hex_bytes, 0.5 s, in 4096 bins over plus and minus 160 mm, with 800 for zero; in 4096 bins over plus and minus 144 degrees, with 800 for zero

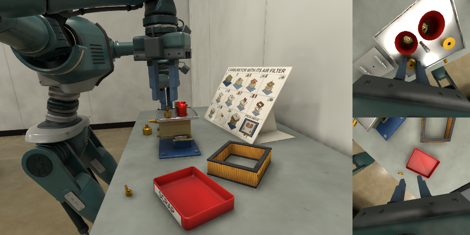R -28 63 443, -1 100 1, 93 1 -38, 31. L -43 151 757, 0 100 0, -66 0 -75, 23. Base. Camera 295, -1 25 97, 100 5 0

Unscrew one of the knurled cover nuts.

800800800800800800B6A7FF8037FE7FA7FD484DDF800800800
